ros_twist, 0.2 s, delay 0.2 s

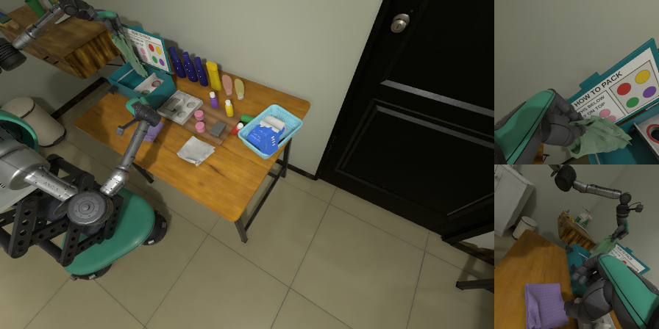R 438 -266 853, 15 40 -91, 32 85 43, 40, tips 15 20 124, 21 74 125, 4 75 125, -12 75 122, -27 77 109. L 735 43 972, 11 0 -99, -99 6 -11, 0, tips 16 -38 125, 22 -51 126, 3 -46 125, -13 -47 122, -28 -48 109. Base. Camera 98 -1014 1528, 42 30 -86, 47 -88 -7

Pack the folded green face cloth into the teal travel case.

right_twist: {linear: {x: 0.000, y: 0.000, z: 0.000}, angular: {x: 0.00, y: 0.00, z: 0.00}}
right_gripper: {position: 0.040}
right_thumb: {thumb_x: 0.000, thumb_y: 0.000, thumb_z: 0.000}
right_index: {index_x: 0.000, index_y: 0.000, index_z: 0.000}
right_middle: {middle_x: 0.000, middle_y: 0.000, middle_z: 0.000}
right_ring: {ring_x: 0.000, ring_y: 0.000, ring_z: 0.000}
right_little: {little_x: 0.000, little_y: 0.000, little_z: 0.000}
left_twist: {linear: {x: -0.014, y: 0.000, z: -0.061}, angular: {x: 0.02, y: 0.13, z: -0.01}}
left_gripper: {position: 0.000}
left_thumb: {thumb_x: 0.000, thumb_y: 0.000, thumb_z: 0.000}
left_index: {index_x: 0.000, index_y: 0.000, index_z: 0.000}
left_middle: {middle_x: 0.000, middle_y: 0.000, middle_z: 0.000}
left_ring: {ring_x: 0.000, ring_y: 0.000, ring_z: 0.000}
left_little: {little_x: 0.000, little_y: 0.000, little_z: 0.000}
cmd_vel: {linear: {x: 0.000, y: 0.000}, angular: {z: 0.00}}
